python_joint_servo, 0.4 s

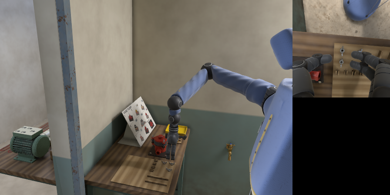R joints 101 48 -117 123 -68 -4 66, 615 -241 69, 0 5 -100, -12 99 5, 49, tips 0 -36 160, 15 36 162, -15 35 162. Torso joints 734. Base. Camera 295 1045 882, 35 -89 -30, -93 -37 1
arm.servo_j([1.756, 0.837, -2.039, 2.144, -1.180, -0.065, 1.144])
arm.gripper.move(0.049)
arm.move_thumb(0.000, -0.036, 0.160)
arm.move_index(0.015, 0.036, 0.162)
arm.move_middle(-0.015, 0.035, 0.162)
torso.move(0.734)
base.move(0.000, 0.000, 0.000)

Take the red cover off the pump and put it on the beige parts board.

arm.servo_j([1.868, 0.907, -1.998, 2.066, -1.279, 0.084, 1.078])
arm.gripper.move(0.050)
arm.move_thumb(0.000, -0.037, 0.160)
arm.move_index(0.015, 0.035, 0.161)
arm.move_middle(-0.015, 0.035, 0.161)
torso.move(0.735)
